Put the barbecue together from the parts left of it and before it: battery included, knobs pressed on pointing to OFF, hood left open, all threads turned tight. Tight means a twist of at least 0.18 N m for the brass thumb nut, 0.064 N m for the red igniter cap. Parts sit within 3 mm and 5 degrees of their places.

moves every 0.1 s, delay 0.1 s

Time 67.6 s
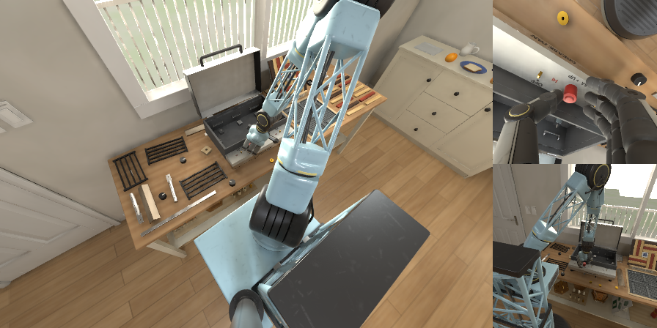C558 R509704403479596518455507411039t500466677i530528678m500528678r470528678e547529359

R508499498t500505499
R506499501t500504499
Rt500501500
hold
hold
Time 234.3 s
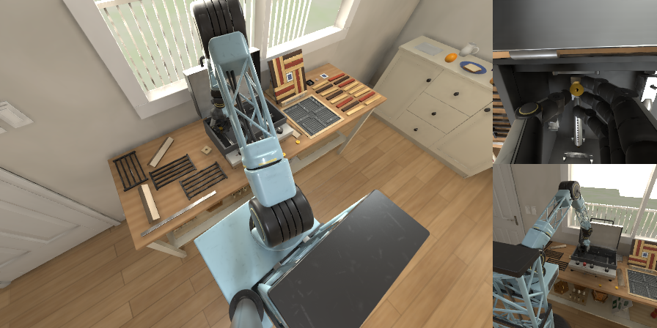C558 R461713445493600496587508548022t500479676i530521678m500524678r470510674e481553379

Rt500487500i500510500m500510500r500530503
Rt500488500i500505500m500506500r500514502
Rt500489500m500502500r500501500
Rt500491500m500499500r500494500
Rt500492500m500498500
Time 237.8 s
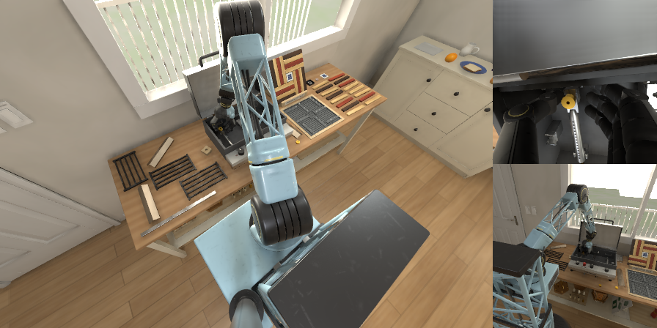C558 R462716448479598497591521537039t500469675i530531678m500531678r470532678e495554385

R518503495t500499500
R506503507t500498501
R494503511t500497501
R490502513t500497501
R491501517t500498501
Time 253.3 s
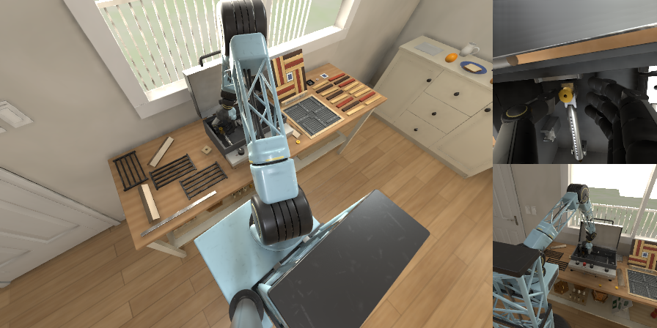C558 R464718448479598496591521536045t500463676i530531678m500531678r470532678e495556386

R501500503t500506499
R500499508t500507499
R499499513t500508499
R497499516
R496498511t500510498
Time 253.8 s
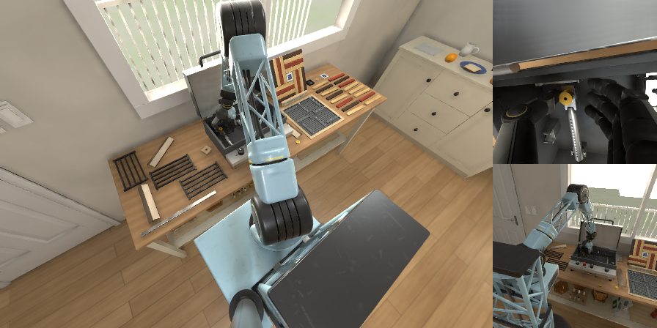C558 R463718451479598497591521536045t500463677i530531678m500531678r470532678e494558387

R495496496
R496495481t500508498
R509497476
R522501480
R519503495t500499500
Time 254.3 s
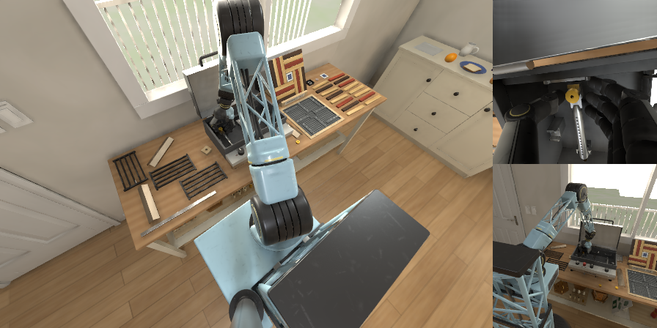C558 R464716446479598497591520536037t500471675i530531678m500531678r470532678e496553384

R506503507t500498500
R494503511t500496501
R489502513t500496501
R490501518
R494500519
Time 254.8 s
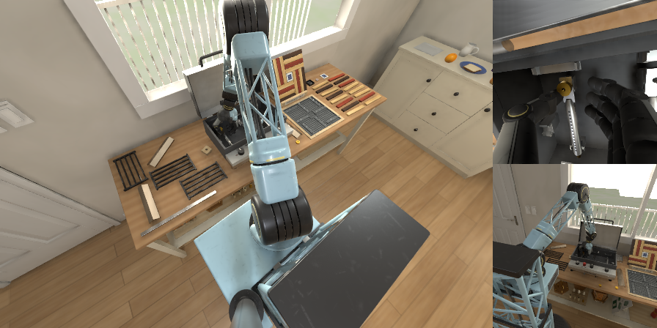C558 R464718448479598496591521537044t500464676i530531678m500531678r470532678e494556386

R497499516
R496498510t500506499
R494496496t500507499
R495495481t500506499
R508497476t500504499
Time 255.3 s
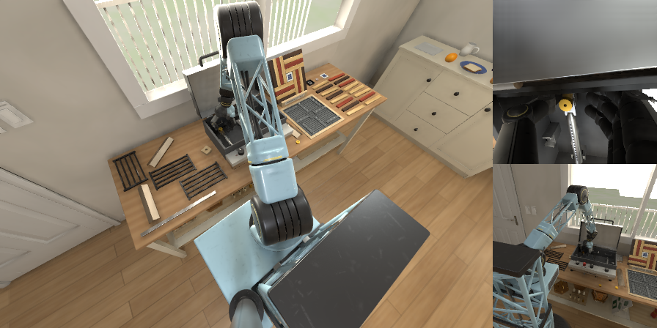C558 R461717451479598497591521536041t500467676i530531678m500531678r470532678e493556385

R521501481t500501500
R519503495t500499500
R506503506t500498500
R493503511
R489503513
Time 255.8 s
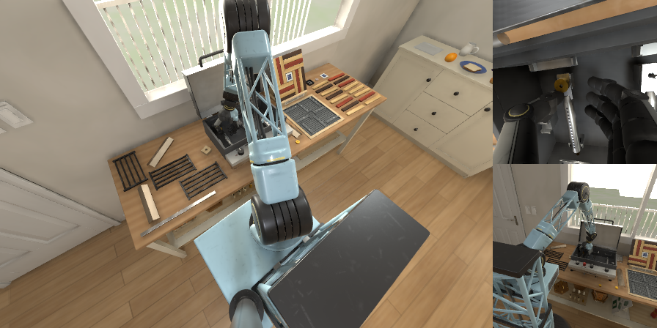C558 R467717446479598496591521536042t500466676i530531678m500531678r470532678e496555385

R491502516
R495500517t500504500
R497498515t500506499
R496498511t500507499
R494497496t500508499e500496498
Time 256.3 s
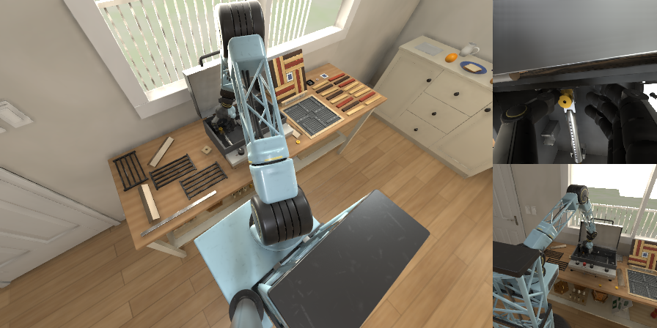C558 R463717453479598496591521536045t500463677i530531678m500531678r470532678e493558387

R495495481t500507499
R508497476
R520501480
R518503494t500499500
R507502507t500498500
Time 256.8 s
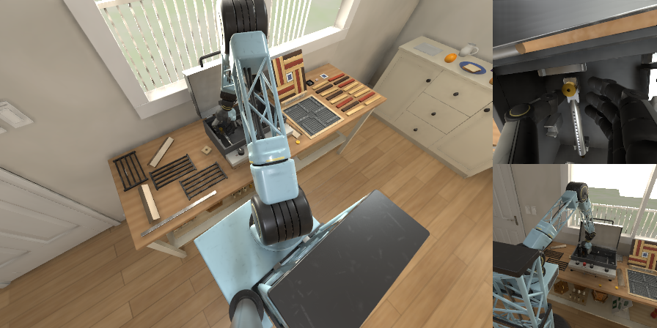C558 R466717445479598497591521536038t500470676i530531678m500531678r470532678e497554385

R494503512t500497500
R490503513
R491501517
R495500518
R496499516t500505499
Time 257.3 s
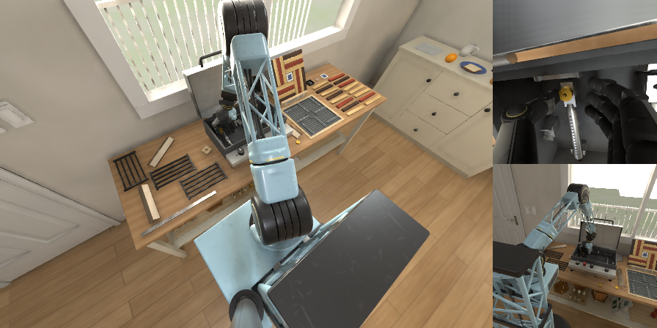C558 R464718450479598496591521537046t500462676i530531678m500531678r470532678e495557387

R495498510t500507499
R494496496t500508499
R493495482t500507499
R495496483
Rt500501500
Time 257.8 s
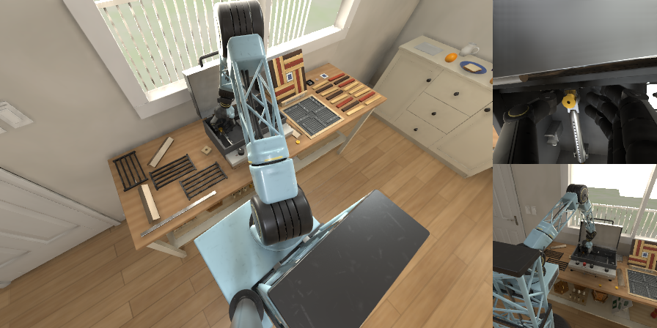C558 R461716449479598497591521536039t500469676i530531678m500531678r470532678e493555385

Rt500498500
R500500500
R501499498
R508501493
R516503489t500499500
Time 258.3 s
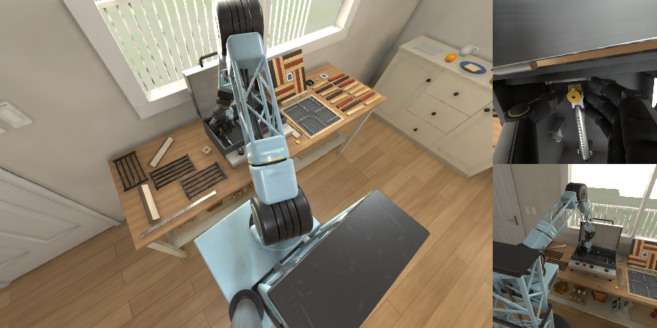C558 R461716447479598497591521536040t500468676i530531678m500531678r470532678e493555385

R515503496
R508502506
R504502511500500500500
R504501511t500501500
R503500509
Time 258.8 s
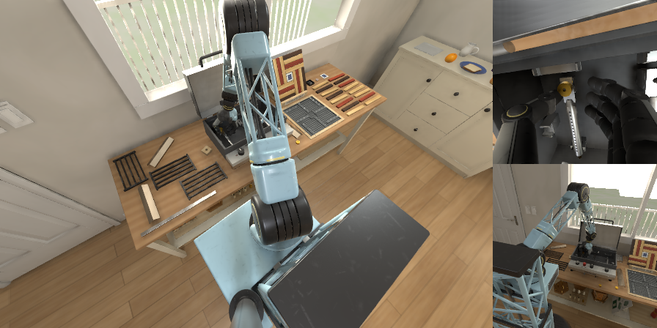C558 R466717447479598497591521537046t500462676i530531678m500531678r470532678e497555386

R501501507t500507499
Rt500510499
R501500504t500512498
R501500505t500513498
Rt500514498
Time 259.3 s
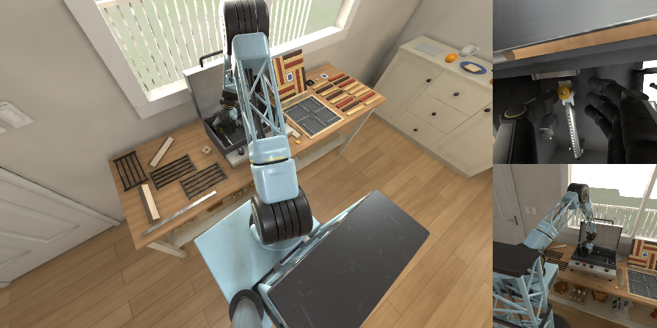C558 R465717448479598497590521537048t500460677i530531678m500531678r470532678e496556386

R502501505t500515497
R502501505t500516497
R502500506t500516497
Rt500517496
R503501507t500517496
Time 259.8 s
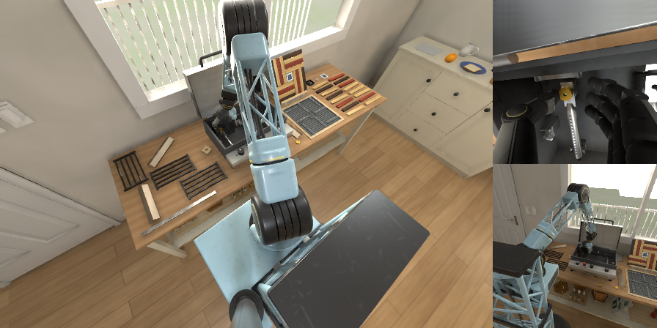C558 R464717449479598496590521537045t500463677i530531678m500531678r470532678e496556386

Rt500517496
R503500507t500517496
R504500507t500518495
R504500508
Rt500518495
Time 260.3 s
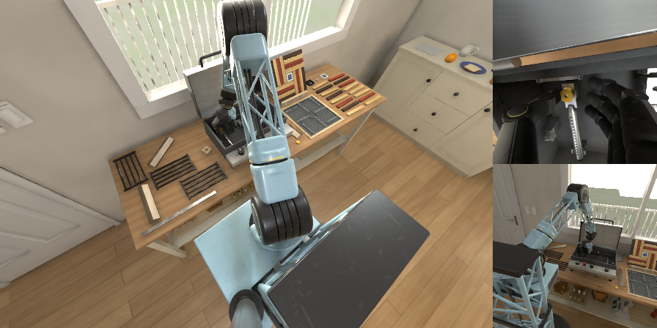C558 R464717449479598496590521537044t500464676i530531678m500531678r470532678e495556387

R505500508t500518495
R505500508t500519495
R505500509
hold
R502500508t500520494
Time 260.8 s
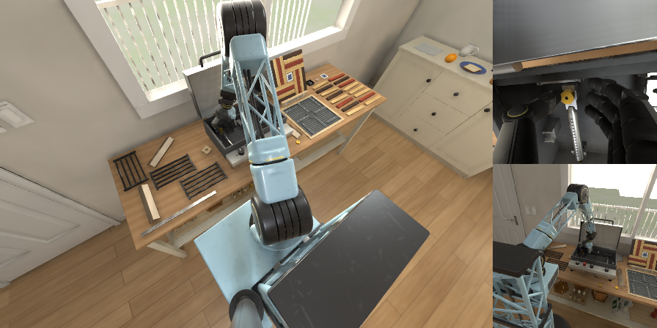C558 R463717450479598496590521537043t500465676i530531678m500531678r470532678e495557387

R498500507
R494499506t500520494
R493497502
R497496496
R502495490t500509497
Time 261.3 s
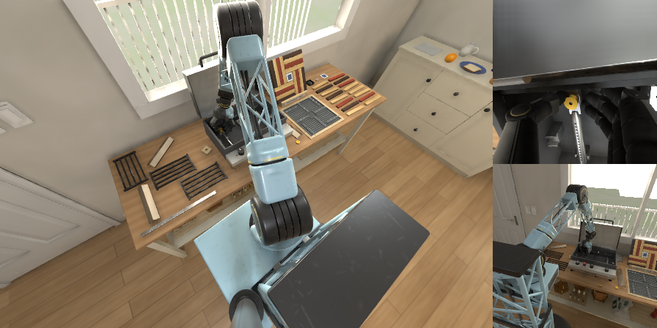C558 R460717450479598497591521536032t500476674i530531678m500531678r470532678e492557386

R505495491t500506498
Rt500503499
Rt500501499
Rt500499500
R503500498t500497500
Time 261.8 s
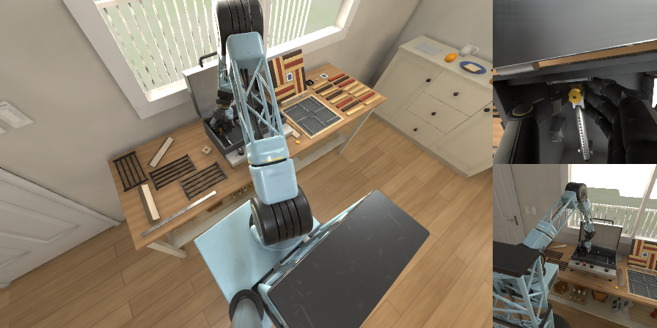C558 R460716448479598497591521536032t500476674i530531678m500531678r470532678e493555384

R510502493t500496501
R516504489t500495501
R515504496t500496501
R509503506t500496501
R504502511t500496501
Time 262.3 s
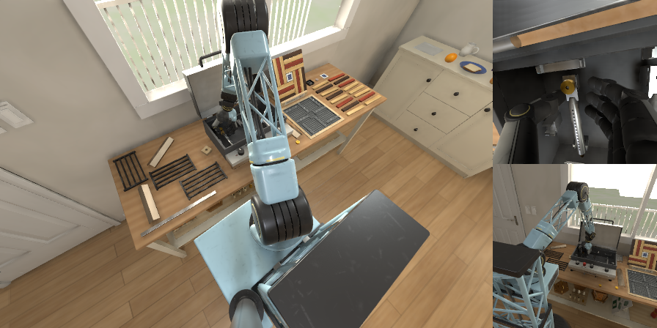C558 R465717446479598497591521536039t500469675i530531678m500531678r470532678e496555385

R504501511
R502500510
R500500509t500504500
R499500508t500507499
R499500507t500509499
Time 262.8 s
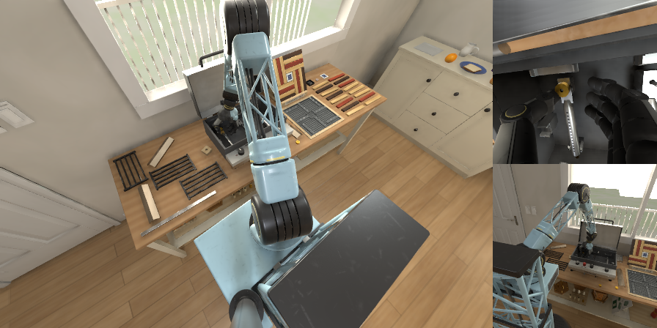C558 R466718448479598496590521537047t500460677i530531678m500531678r470532678e497556386

R499500507t500510498
R499500508t500511498
R499500508t500512498
Rt500513498
R500499509t500513498
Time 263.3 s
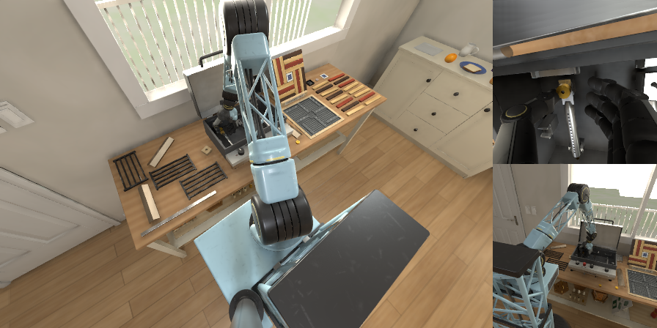C558 R465718448479598496590521538046t500462677i530531678m500531678r470532678e496556387

R500499509t500513497
R500500510t500514497
hold
R501499510t500515497
hold
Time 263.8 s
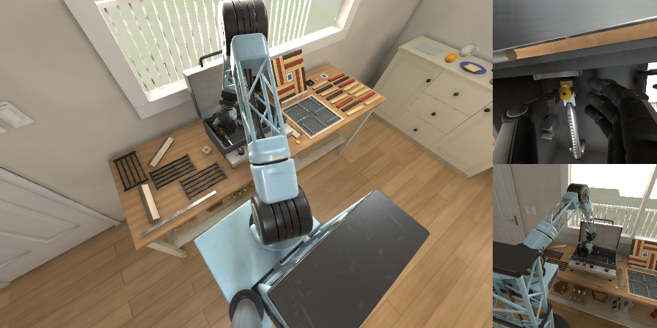C558 R465718448479598496590521538044t500464677i530531678m500531678r470532678e496556387

R501500511t500516496
hold
R503499511t500516496
R503499511
R503499512t500517495
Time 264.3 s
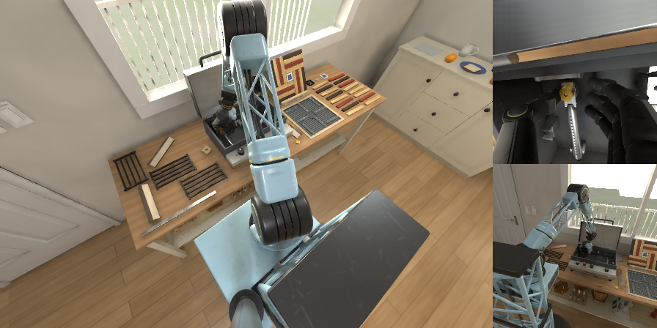C558 R464718449479598496590521538044t500464677i530531678m500531678r470532678e495557387

R503499512
R500499512t500518495
R496499512t500518495
R492498510t500518495
R492498503t500517495
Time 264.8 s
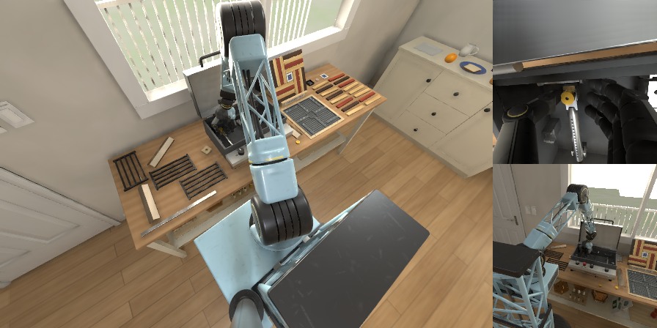C558 R462718451479598497590521537040t500468676i530531678m500531678r470532678e493558386

R497496494
R502495489t500509497
R504496490t500505498
Rt500503498
Rt500501499
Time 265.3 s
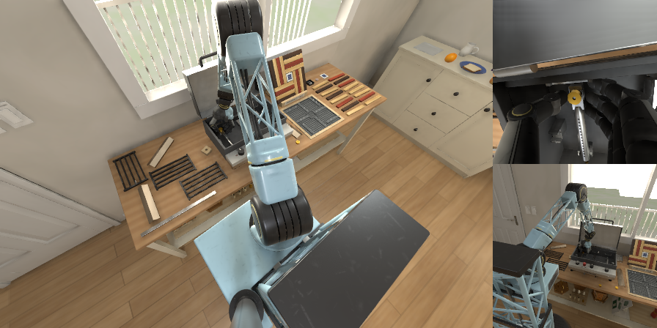C558 R460716448479598497591521536032t500476674i530531678m500531678r470532678e492555385

Rt500499500
R503499499t500499500
R509501494t500498501
R515502490t500497501
R514503497t500496501
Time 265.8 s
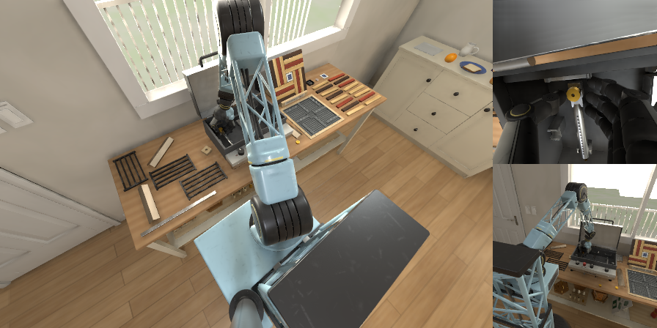C558 R463717446479598497591521536036t500472674i530531678m500531678r470532678e495554384

R509502507t500497501
R505502511t500497501
R504501512
R501501511
R499501510t500505499
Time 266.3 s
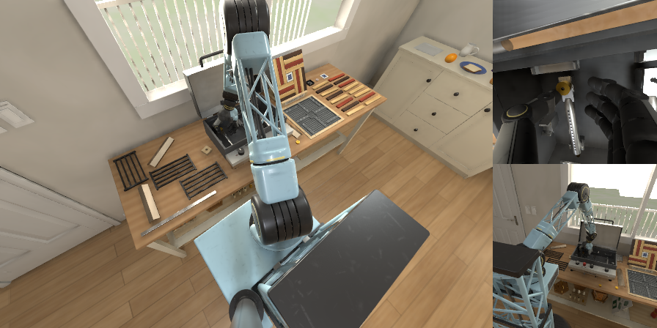C558 R467717447479598496590521537046t500462677i530531678m500531678r470532678e497555386

Rt500507499
R499500509t500509499
R500500507t500511498
R500500507t500512498
R500500507t500514497
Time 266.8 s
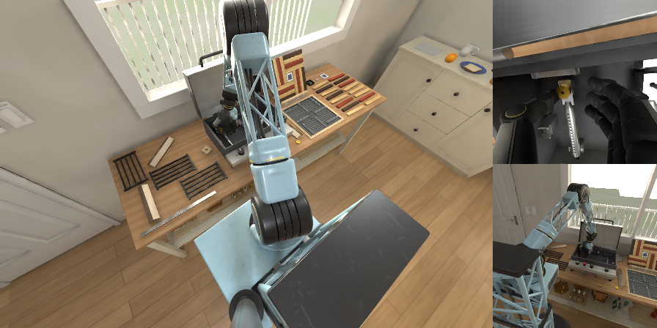C558 R466718448479598496590521537048t500460677i530531678m500531678r470532678e496556386

Rt500515497
R501499507t500515497
Rt500516497
R502499508t500516496
R502500509t500516496
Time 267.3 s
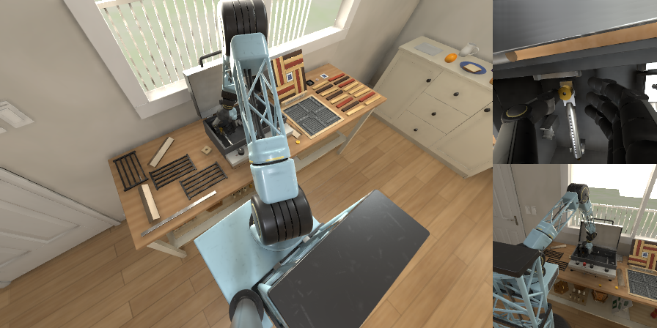C558 R465718448479598496590521538045t500463677i530531678m500531678r470532678e495556386

R502500509t500517496
R502499510
Rt500518495
R503499510
R504499510t500518495
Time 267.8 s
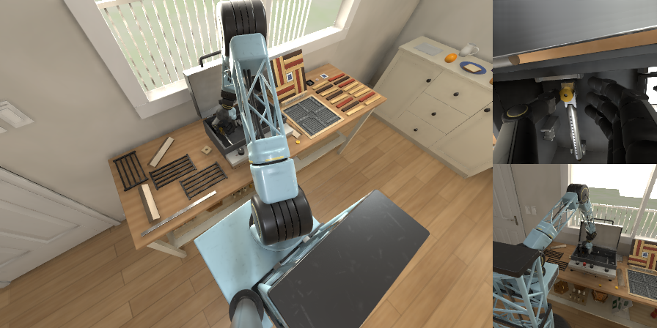C558 R464718449479598496590521538044t500464676i530531678m500531678r470532678e495557387

R504499511t500519495
R504499511
R504499511
R500499512t500520494
R496499512
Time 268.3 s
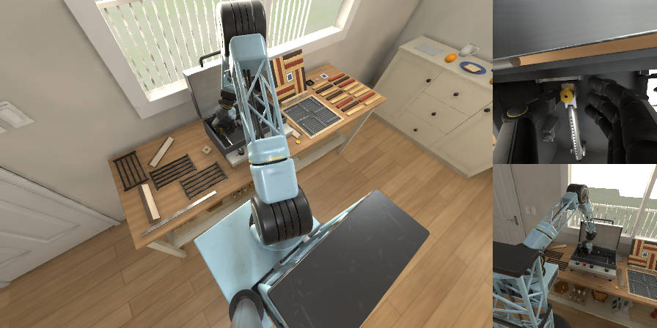C558 R464718449479598496590521538044t500464676i530531678m500531678r470532678e494557387

R492498511t500520494
R493497503
R497495494
R502495489t500510497
R504496490t500506498
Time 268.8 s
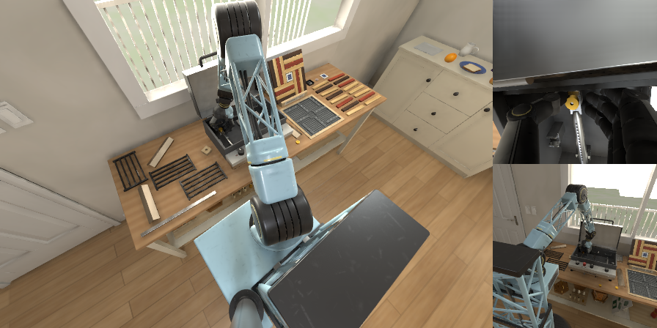C558 R460717450479598497591521536031t500476674i530531678m500531678r470532678e492556385

Rt500504499
Rt500502499
Rt500500499
R502498500t500498500
R502487500t500497501
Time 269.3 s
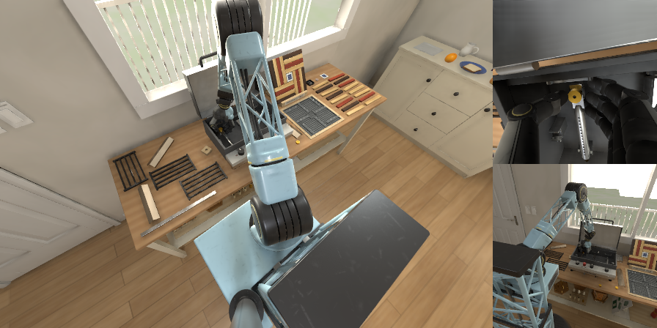C558 R460716448479598497591521536033t500475674i530531678m500531678r470532678e492555384

R501472500t500497501
R500458500t500494502e504474481
R500451499t500496501i500499500m500498500r500499500e505471477
R506451498500499499500t500499501i500500501m500499500r500500501
R515457495t500504500i500498500m500498500r500498500
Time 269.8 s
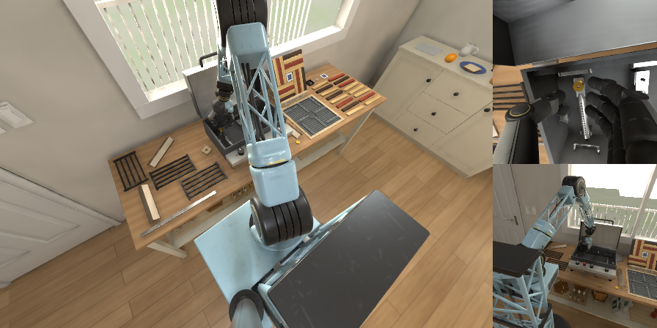C558 R461698448479598498591521536037t500470675i530531678m500530678r470531678e494542374

R530474490500498498500t500499501i500498500r500498500
R545491486500497498500r500497500
R552500485500496497500
R553501484500496497500r500499500
R552500484500497497500
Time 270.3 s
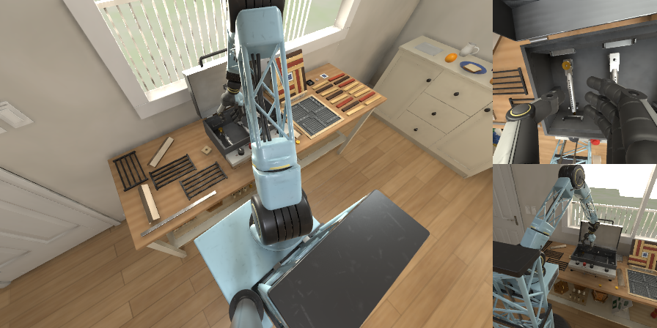C558 R481689441483598498590517541036t500470676i530529678m500529678r470529678e504533367

R552500484500497497500
R552500484500496497500
R552500483500496497500
R552500483500497496500
R552500484500497496500
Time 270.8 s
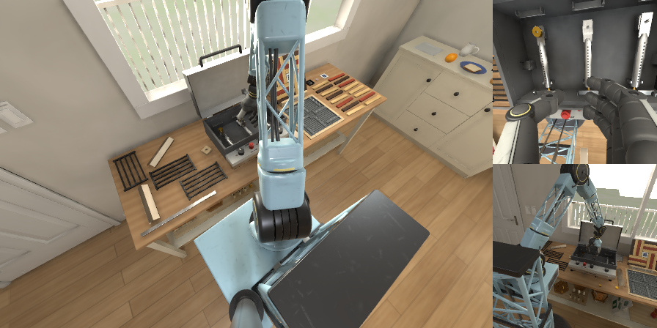C558 R509689432487599497588513546036t500470676i530529678m500529678r470528678e515528363

R552500484500497497500
R552501484500497497500
R552502484501497497500
R551505484501496496500
R549513484500497497500
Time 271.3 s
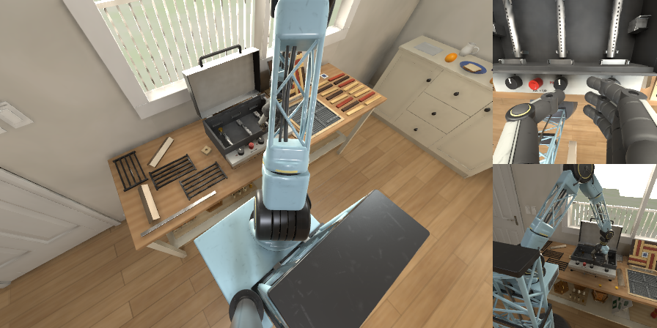C558 R536689423493600498585507551036t500470676i530529678m500529678r470528678e526526360

R545522485500497497500e525509509
R537534489
R527543492501498498500
R516549495
R507549498
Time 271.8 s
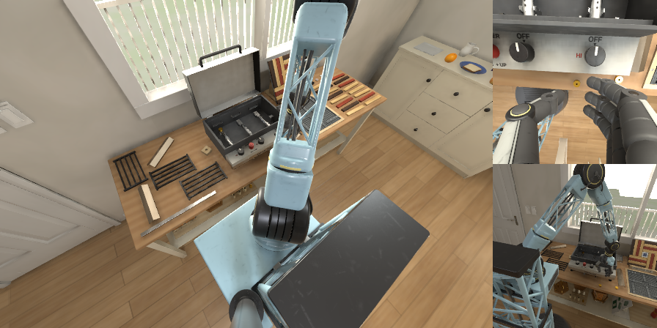C558 R555706417496600498583504556036t500470676i530529678m500529678r470528678e539536370

R503540499
R500529499
R500515499
hold
hold
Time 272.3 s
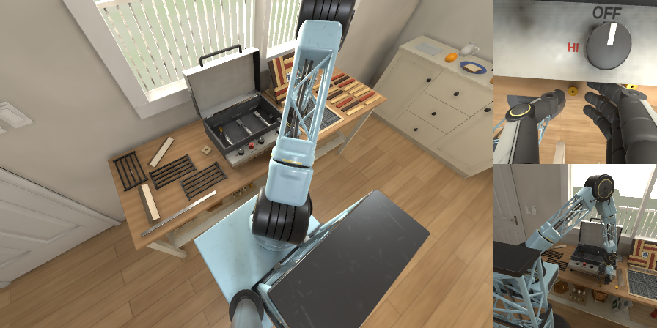C558 R557722416497600498583504556036t500470676i530529678m500529678r470528678e543545378

hold
R498512497
R497524495
R498529495
R499526497
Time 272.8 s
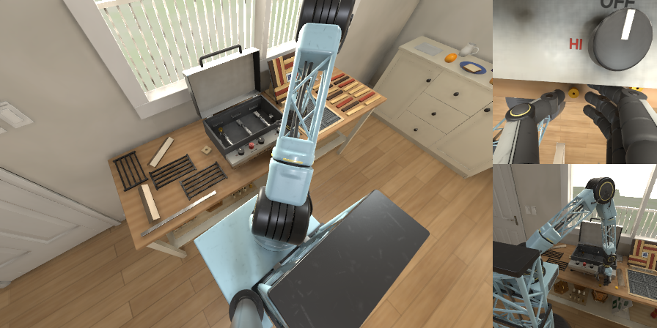C558 R556728415497600498583504556036t500469676i530529678m500529678r470528678e545551382

R499520498
R500514499
R500507500
Rt500502500i500499501m500500501r500500501
Rt500506500i500496501m500496501r500497501
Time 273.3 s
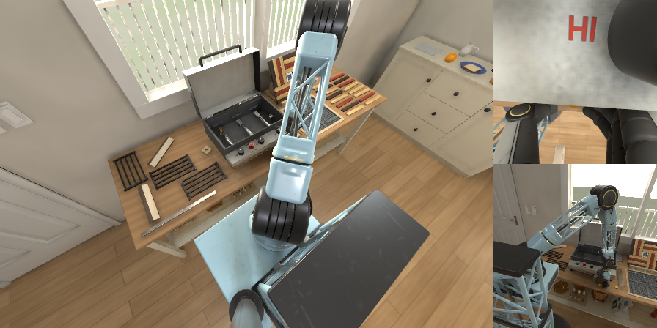C558 R556735415498600499583503556035t500470676i530528678m500528677r470527677e545555386

hold
R499505499499500501500t500506500i500495500m500496500r500497501
Rt500506500i500494500m500495500r500496501
Rt500506500m500495500r500496500
Rt500506500i500495500m500495500r500495500
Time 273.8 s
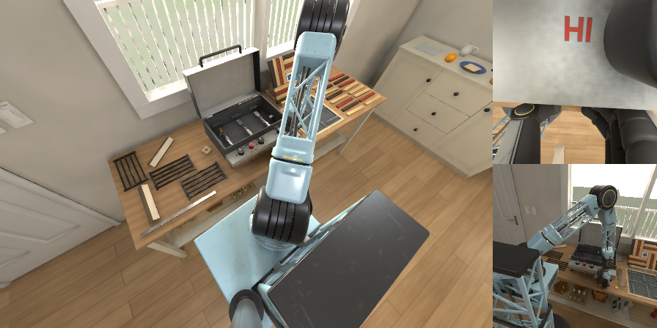C558 R557735415498600499583502556022t500477676i530523678m500523678r470524678e544555386

Rt500506500i500495500m500495500
Rt500506500i500495500m500495500r500496500
R499505499t500506499i500495500m500495500r500496500
Rt500506499i500495500m500495500r500496500
Rt500506499i500495500m500495500r500496500
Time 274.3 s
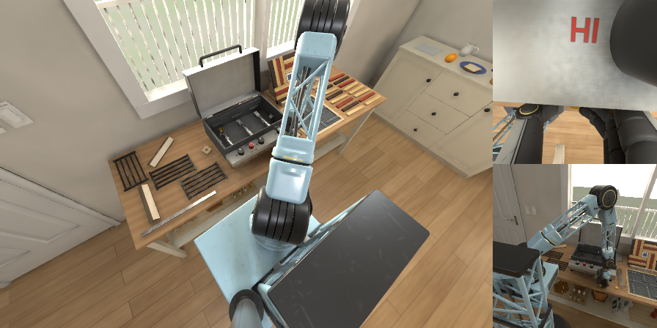C558 R556735415497600498583503556010t500483676i530517678m500517678r470519678e545555386

Rt500501500i500495500r500496501
Ri500495500m500501500r500502501
Ri500495500r500502500
Ri500495500
Rt500503499i500501500m500498500r500498500
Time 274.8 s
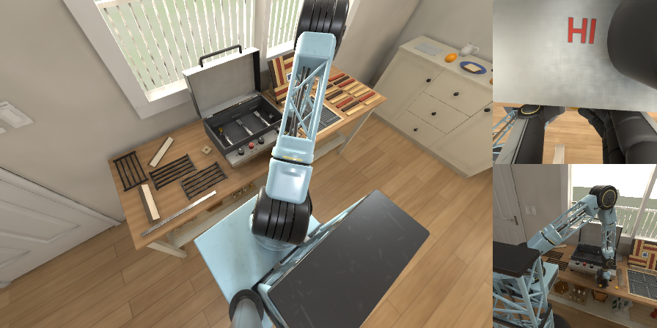C558 R556735415498600498583503556008t500485676i530510678m500516678r470518677e545555386

Rt500506498i500501499m500495499r500495499
Rt500509497i500500499m500494499r500494499
Rt500508497i500498499
hold
Rr500496499
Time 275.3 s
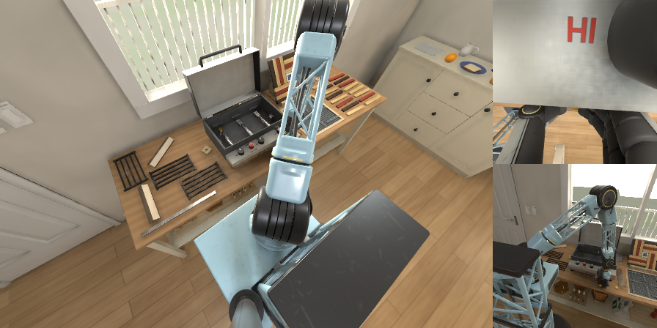C558 R556735415498600498583503556005t500487675i530508677m500515678r470517677e545555386

hold
R499503499
R499497499
R499489499
R500477500t500505498
R500470500t500503498i500501500m500496498r500496499
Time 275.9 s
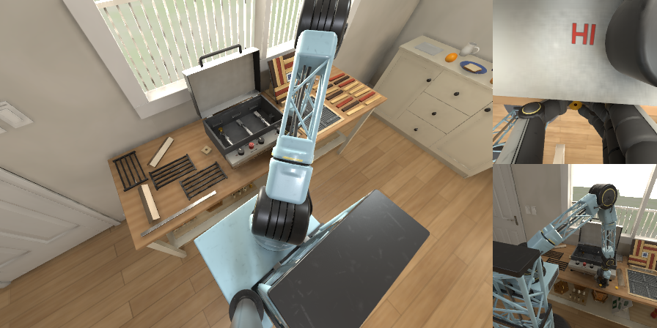C558 R556730414497600498583503556005t500487675i530508677m500515678r470518678e544551383

R500472500
R500478500t500504498
R500488500t500506498i500499500r500496499
Rm500496499
R500500500t500507498r500495499
